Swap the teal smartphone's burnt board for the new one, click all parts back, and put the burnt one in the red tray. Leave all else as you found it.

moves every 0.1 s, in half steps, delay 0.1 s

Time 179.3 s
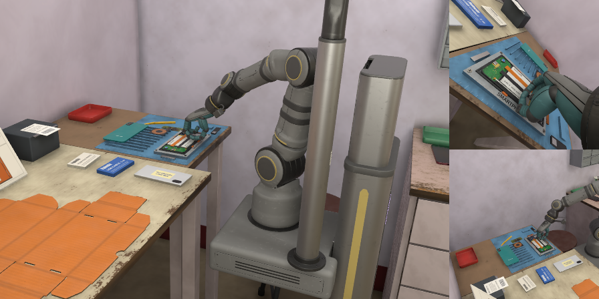C523 R481642598495600499407495537000t514534590i516544592m506537562e550568532

R493504487m500500498
R497504497500498500500
R498504500
R498504502
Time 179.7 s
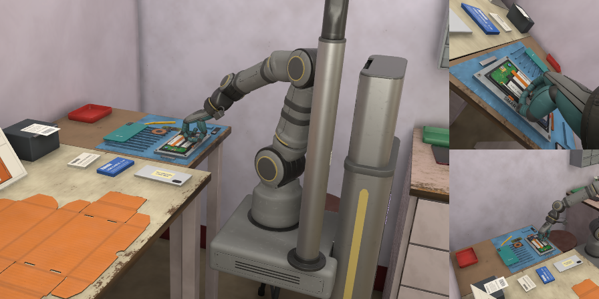C523 R480643596494600499406495534000t515534590i516544592m506537560e551568532

R500506502
R500506500
R500508500
hold
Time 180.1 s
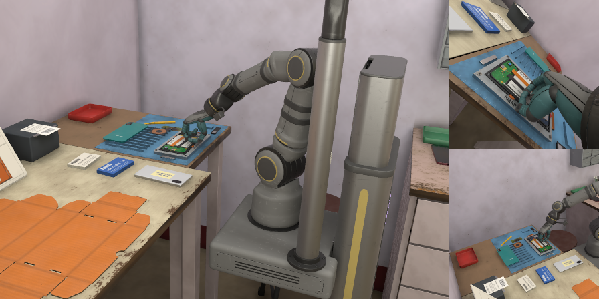C523 R481643596494600499406495534000t515534590i516543592m506537560e551568532

hold
R498500500
R498496500
R498490500
R498484500
hold
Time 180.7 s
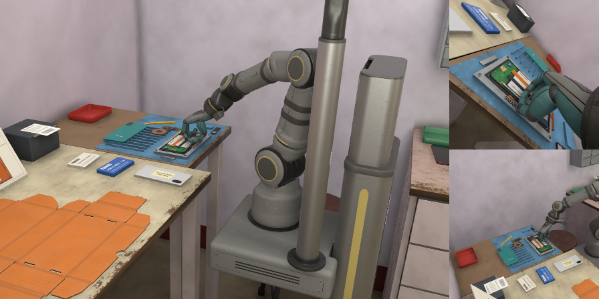C523 R480643595494600499406495534000t515534590i516544592m506537560e551568532

hold
hold
hold
R492500492t500501499
R481498478500500498500t499495502i499505501
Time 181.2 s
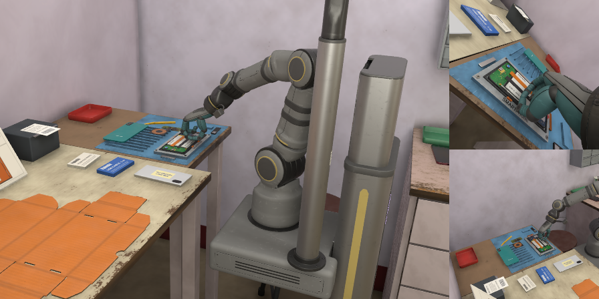C523 R480641596494600499406495534000t515534590i516544592m506537560e551568531

R463498453499500496500t498485502i498517501m500500502
R444498431497502495500t498478501i498521500
R431498413496502493500t499481500i498520499
R426498406496502493500t500487500m500500502
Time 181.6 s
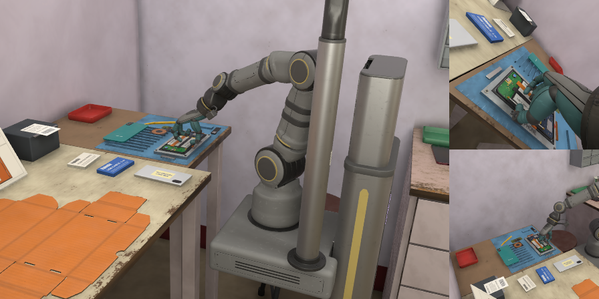C523 R475641588496600498406497534018t513518592i514561592m506536561e552568529

R435504418t499494499
R449512438497500497500t500498499
R469512464
R484508483498500498500
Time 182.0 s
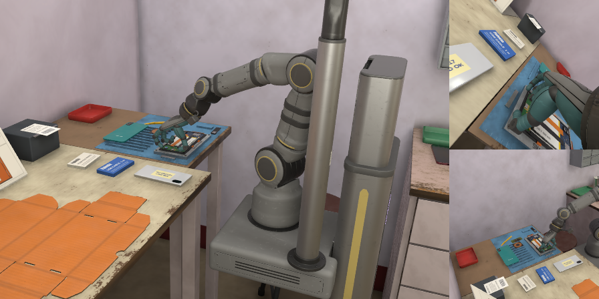C523 R465642576499600497406500535031t512509591i513570592m506536563e551569527

R494502493
hold
R500500500500500500500
hold
hold
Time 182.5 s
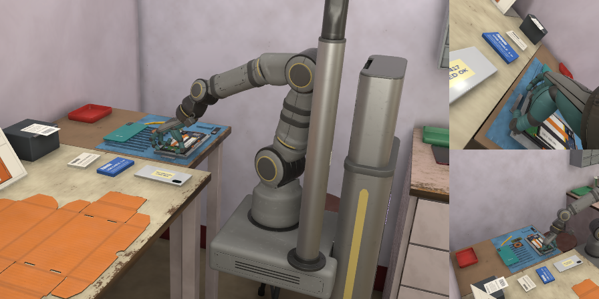C523 R464643574500600496406501535031t513509591i513570592m506536563e550568527

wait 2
R498506502
R500512502
R500520502
R500526502
R500524500
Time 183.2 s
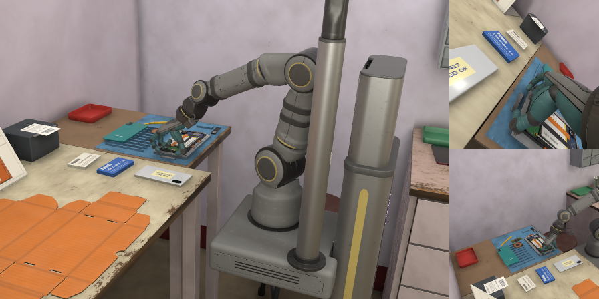C523 R464644574500600497406501535031t513509591i513570592m506536563e550568528

R500518500
hold
R498504502
R498502502
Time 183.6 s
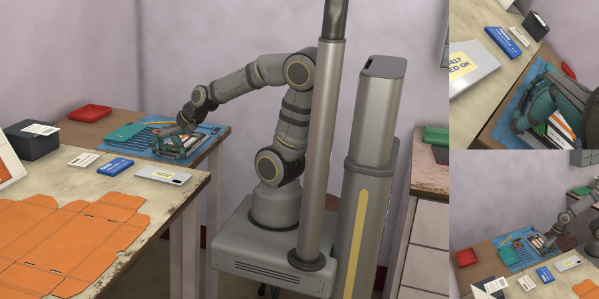C523 R464647574500600496406501535031t513509591i513570592m506536563e549568529

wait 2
Rt500504499i500495500
hold
Rt500504500i500495500
Rt501505500i501495500
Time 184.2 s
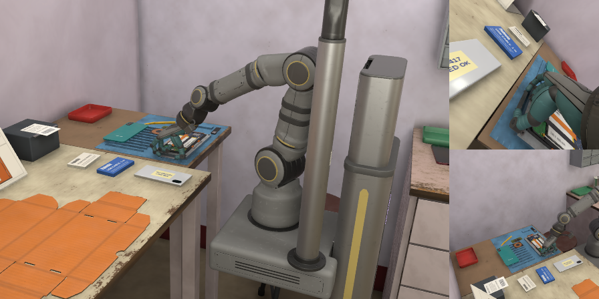C523 R464647574499600496406501535027t513512590i513566592m506536563e549568529

Rt500501500i500498499m500500499
Rt500503500i500497499m500500497
hold
Rt500504499i500496499m500500497
Rm500500497
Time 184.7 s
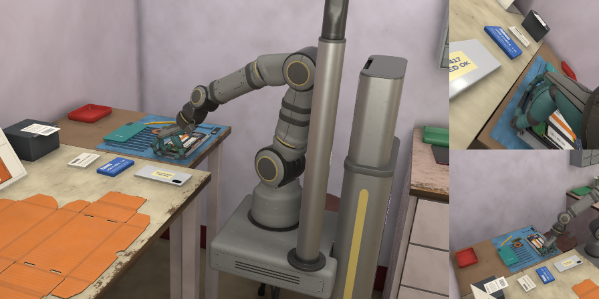C523 R464647574499600496406501535025t513513591i513565591m506537560e549568529

hold
Rm500500497
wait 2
Rm500501498
R500500502
R500498500
R500496500
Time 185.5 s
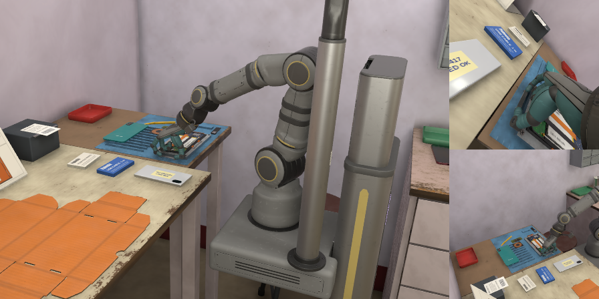C523 R464647574499600496406501535025t513514591i513565591m506538554e549568529

R498492500
R498488502
R498480502
R500476502
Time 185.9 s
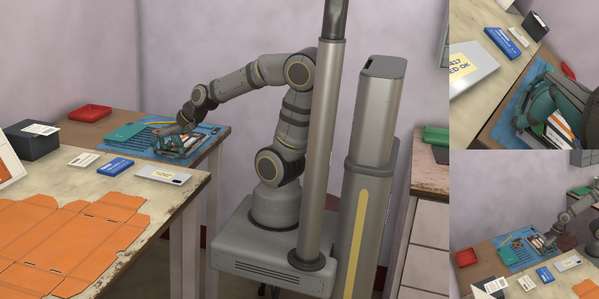C523 R464646574500600496406501535025t513514590i513565591m506538554e549568529

R500480502
hold
hold
R498498500
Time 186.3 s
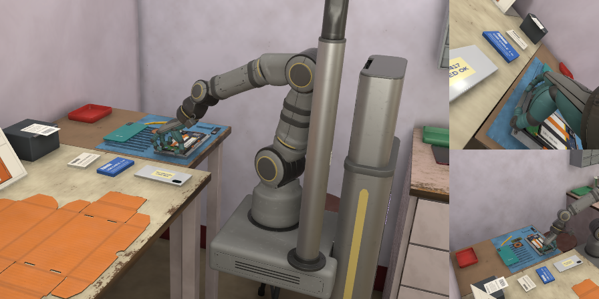C523 R465643574500600496406501535025t513514590i513565591m506538554e550568528

hold
hold
R503490512
R508484525e495500497
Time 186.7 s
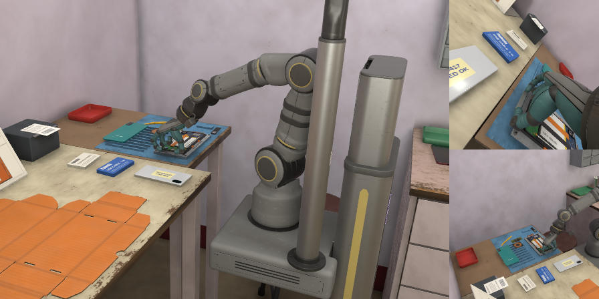C523 R464643574500600496406501535025t513514590i513565591m506538554e550568527

R516482546
R522488561500498500500
R523498565
R521504557
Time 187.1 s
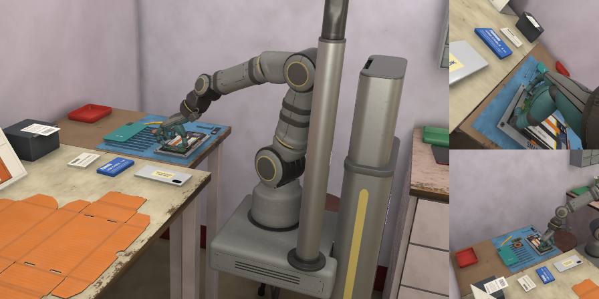C523 R467641581499600496406501535025t513514590i513565591m506538554e549568528

R513506538
hold
hold
hold
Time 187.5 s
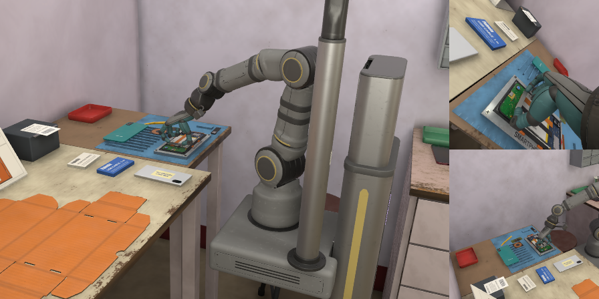C523 R469642587499600496406501534025t513514590i513565591m506538554e547567531

hold
hold
hold
hold
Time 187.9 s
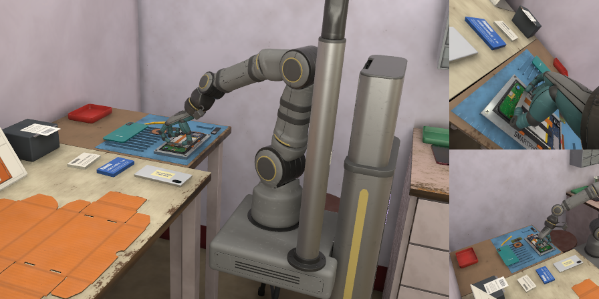C523 R469642587500600497406501534025t513514590i513565591m506538554e547567531

hold
R500506502
R500510500
R500512500
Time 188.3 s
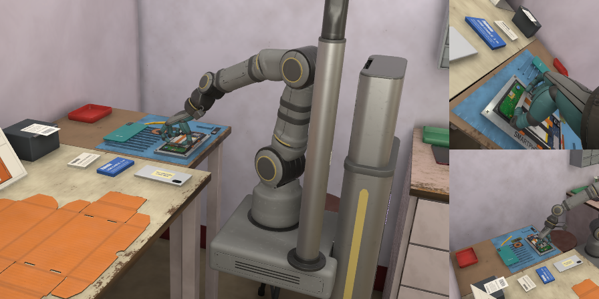C523 R469642587500600497406501534025t513514590i513565591m506538554e547567531

hold
hold
R498502502
hold
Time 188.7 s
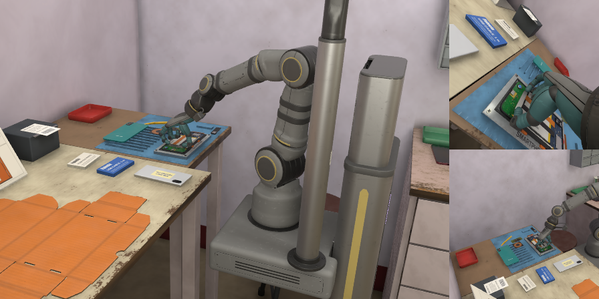C523 R469643587499600497406501534025t513514590i513565591m506538554e547567532

hold
hold
Rt500502500i500498500
Rt499500500i500499500
Rt500499500i500501500
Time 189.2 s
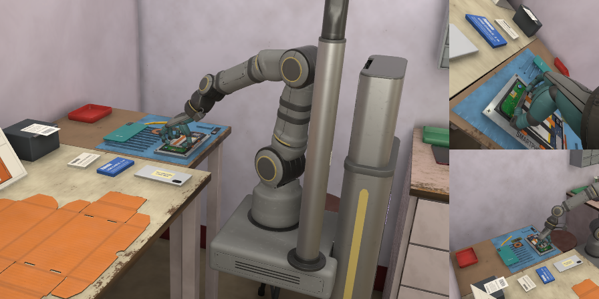C523 R469643587499600497406501534025t513514591i513565591m506538554e547567532

Rt499498500i500502500
Rt499497500i500503500
R500500500t499497500i499504500m500499503
Rt500497500m500500505
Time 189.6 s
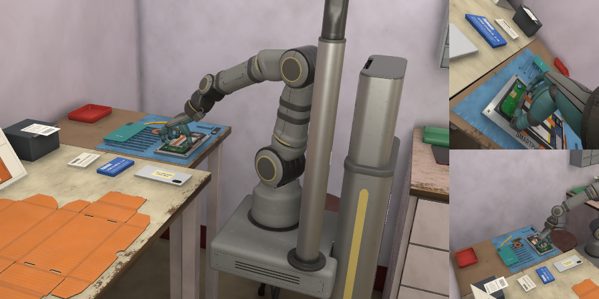C523 R469643587499600497406501534028t512512591i513566591m506538554e547567532

Rm500500505
Rt501499500i500501500m500500505
hold
hold
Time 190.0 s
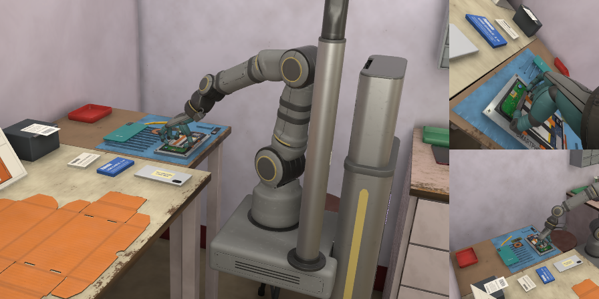C523 R469643587499600497406501534031t512509591i513569591m506537560e547567532

R498496502
R498492502
R498490502
R500490500
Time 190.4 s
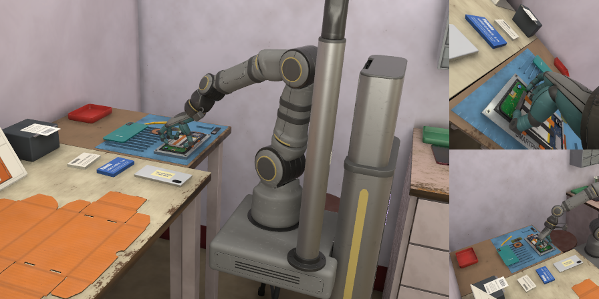C523 R469643587500600497406501534031t513509591i513570591m506537562e547567532

hold
hold
hold
hold
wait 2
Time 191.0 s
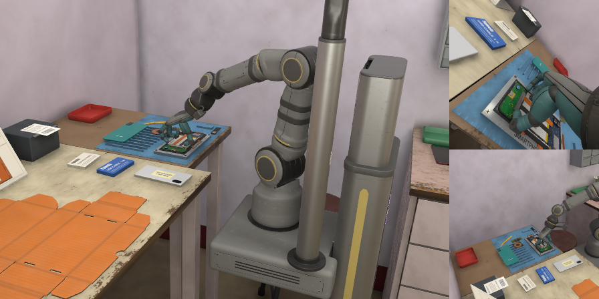C523 R469642587500600497406501534031t513509591i513570591m506537562e547567531

hold
R498502502t501505500i501494500
R498504502500498498500i501490500
Rt500505500i500495500
Rt500504500i500495500
hold
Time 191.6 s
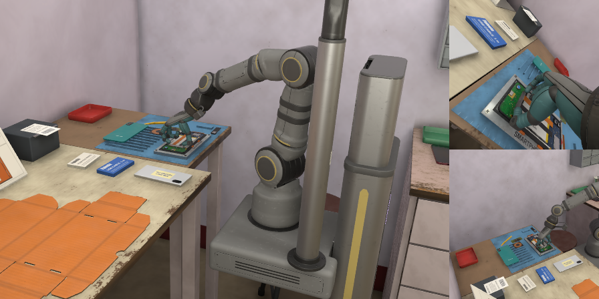C523 R469642587500600496406501534023t513514591i514562591m506537562e547567532

Rt500502500i500498500
R500502500t500502500
Rt501502500
R500506500t500500499i500498499
R498508500t500502499i500496499m500500498
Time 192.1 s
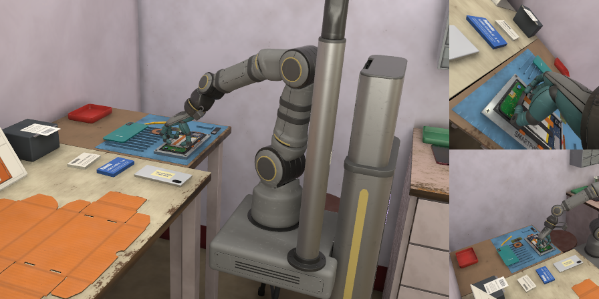C523 R469642587500600496406502534018t513518591i514560591m506537562e547567532

R498510500t500500499i500499500m500500501
R498510502t500501500i500501501
R500512502i499503501
R500514502
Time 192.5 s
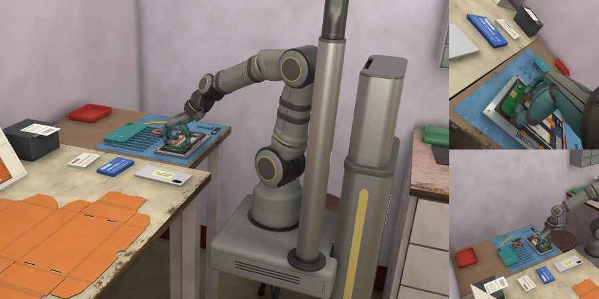C523 R469643587500600497406501534016t514518590i514557591m506537562e547567532

Ri499503502
Ri499504502
R498506502
R498500502t500500501
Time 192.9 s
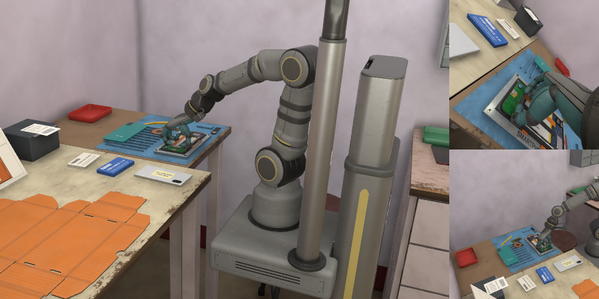C523 R469644587500600497406501534016t514519590i514558590m506537563e547567532

R498492502i499505503
R498484502t500500502
Rt500500501
Ri500501501
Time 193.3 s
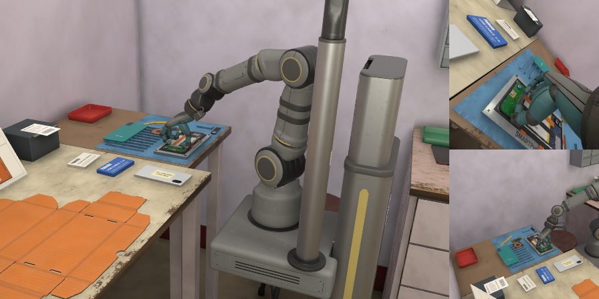C523 R469642587500600496406501534018t514519591i513562593m506537563e547567532

R500496500t500500499i500498499
hold
Ri500498499
hold
R499500504t500497500i500503499
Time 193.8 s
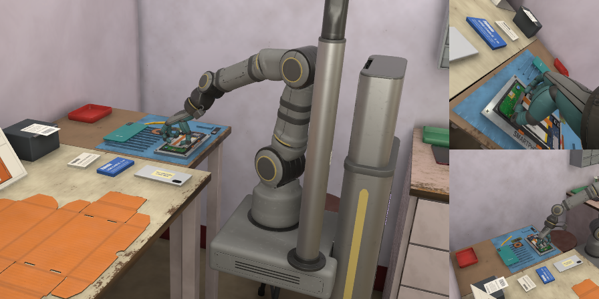C523 R469641587500600496406501534017t514519590i514560592m506537563e547567531

R503500516t498492500i499508499
R509498533t498491501i499509500
R522498563500498500500
R533498593t500497500
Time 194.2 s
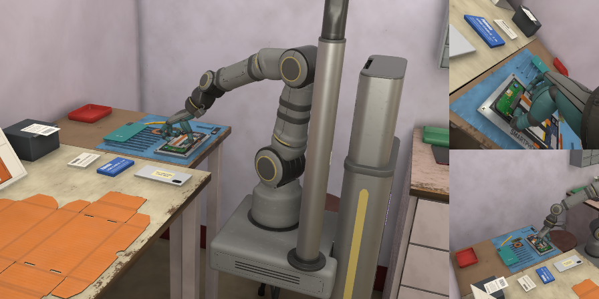C523 R470641589500600496406502533029t512511591i513568591m506537563e547567532

R540498616500496502500
R545498629500496500500
R548498633500494500500
R548500631
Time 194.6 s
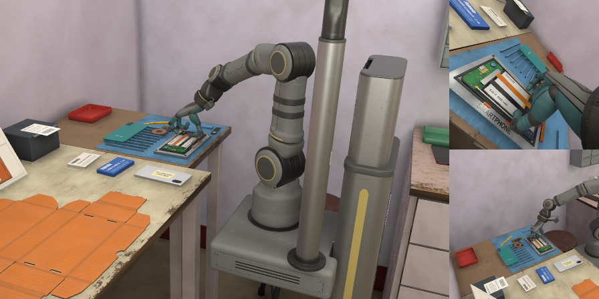C523 R476641606500600496405501531031t513510591i513570592m506537563e542566540

R541508610502496500500
R531514585
R520514551
hold
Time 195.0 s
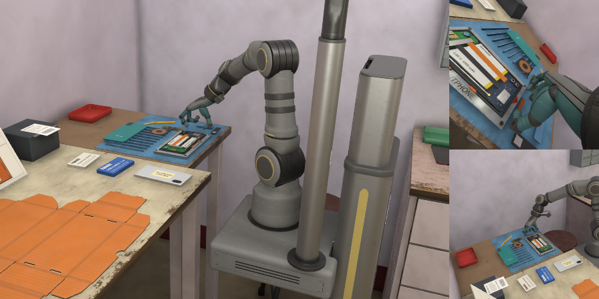C523 R481642622500600496404501529031t513510591i513570592m506537563e534567551

hold
hold
hold
hold
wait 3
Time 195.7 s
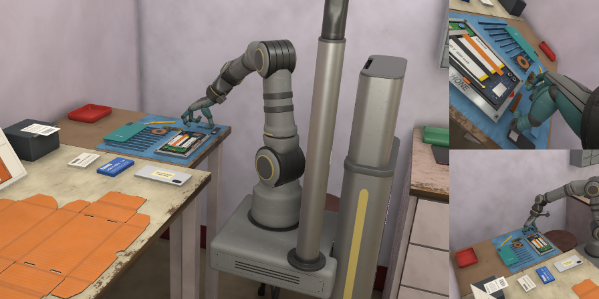C523 R483643625500600497404501529031t513510591i513570592m506537563e533568553

R498504500
R498510500
R498520500
R498526500
R500524500
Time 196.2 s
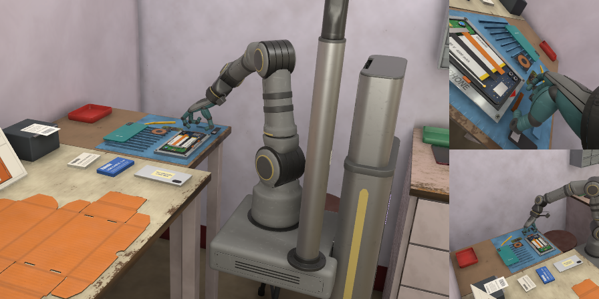C523 R483644625500600497404501529031t513510591i513570592m506537563e533568553

R500518500
hold
hold
hold
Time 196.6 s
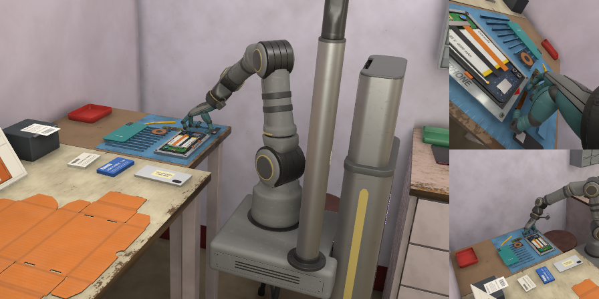C523 R483647625500600497404501529031t513510591i513570592m506537563e532568554

hold
Rt501505500i501495500
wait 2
Ri500497500
Ri500497499m500500499
Rt500503499i500496498m500500497
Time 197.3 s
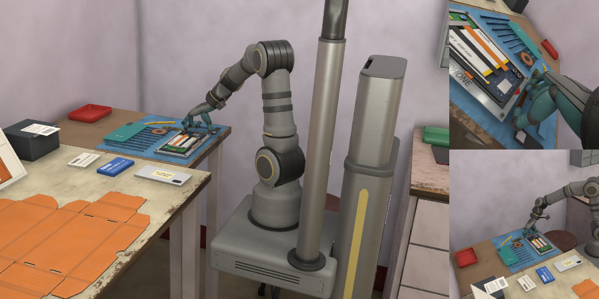C523 R483647625500600497404501529025t513513591i513565592m506537563e532568554

hold
Rt500504499i501496499m500500497
Rm500500497
hold
